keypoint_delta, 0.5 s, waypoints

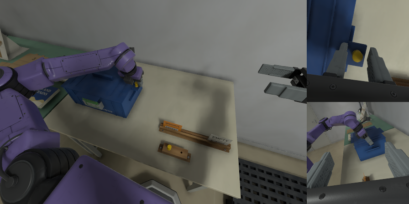R 313 237 268, -92 7 39, 40 15 91, 94. L -84 448 473, 11 93 36, 96 -1 -29, 38. Base. Head 25 52. Camera 615, 0 79 62, 100 0 0

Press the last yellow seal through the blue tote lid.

R500500499 L500485499504501498496501501 B500500500
